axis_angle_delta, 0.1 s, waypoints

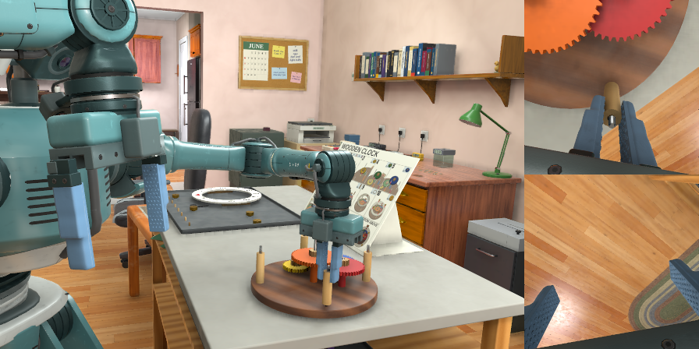R 363 -199 283, 12 0 -99, 0 100 0, 110. L 477 268 86, 0 -1 -100, 96 -26 0, 16. Base. Camera 637 -559 424, -34 93 -17, 94 35 3

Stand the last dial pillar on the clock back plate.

right position: 0.0 0.0 0.0
left position: 0.0 0.0 -0.6; rotation: 0.77 0.05 -0.64 0.8; gripper: 2.5
base: 0.0 0.0 0.0
